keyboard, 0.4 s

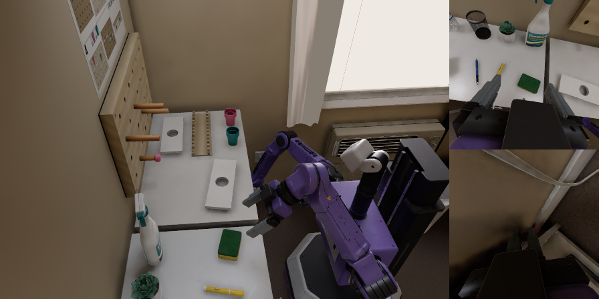R 81 1539 1406, -33 73 59, 52 67 -54, 18. L 58 771 570, -71 71 -5, -6 0 100, 94. Base. Camera 1723, -1 67 74, 100 2 0

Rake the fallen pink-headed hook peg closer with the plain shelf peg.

R> a3 f7 w1 q3 x18
